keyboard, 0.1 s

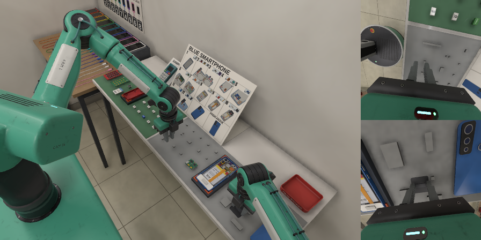R 215 826 377, -1 100 0, 62 0 -79, 31. L -42 774 657, -1 100 0, 79 1 62, 17. Base. Camera 839, 1 71 70, 100 -1 0

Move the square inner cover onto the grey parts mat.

R> r2
